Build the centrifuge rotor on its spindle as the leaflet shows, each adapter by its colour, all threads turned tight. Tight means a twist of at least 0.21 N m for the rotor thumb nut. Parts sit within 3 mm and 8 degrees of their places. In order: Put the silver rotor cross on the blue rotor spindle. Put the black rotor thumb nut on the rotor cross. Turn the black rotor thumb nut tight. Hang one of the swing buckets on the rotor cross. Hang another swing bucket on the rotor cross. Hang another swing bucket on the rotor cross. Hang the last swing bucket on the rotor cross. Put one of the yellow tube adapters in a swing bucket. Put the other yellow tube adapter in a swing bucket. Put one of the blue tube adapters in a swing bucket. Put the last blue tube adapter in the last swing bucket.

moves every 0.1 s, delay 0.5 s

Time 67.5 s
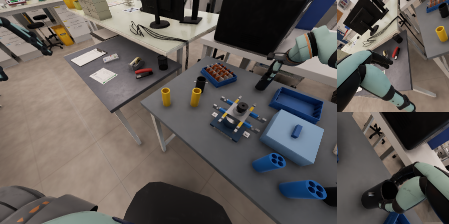C554 R611584363500600500552499585038t513514604i518565605m503565605e607526268 L420527311500600500473500404080t513510603i518411604m503410605e367532258

R472480473499522500500t503534489i499478495m500489497
R473481474499522500500t504537487i499476494m500487497
R473483475499523500500
R474484475499523500500t503535488
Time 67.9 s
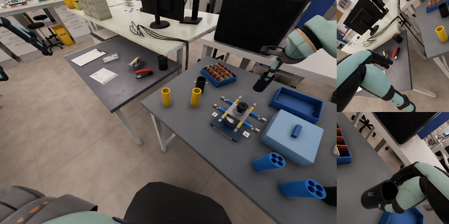C554 R598574351500600501571499571039t512513605i518565605m503565605e606515263 L420527311500600500473500404080t513510603i518411604m503410605e367532258

R474486475499522500500t503531490i499478494m501489497
R476489477499520500500t502526493i499482496m501491497
R480492480499518500500t502521495i499486497m500493498
R485498484499514500500t501517497i499488498m500494499
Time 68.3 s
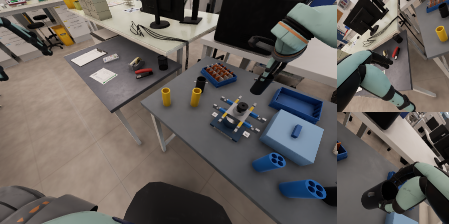C554 R584566338500600501592499539038t512514604i518565605m503564605e599506264 L420527311500600500473500404080t513510603i518411604m503410605e367532258

R490502490499509500500t501515497i499490498m500495499
R496502494t501514498
R499500497500501501500t502517497i499489498m500494499
Rt502524494i499484497m500492498
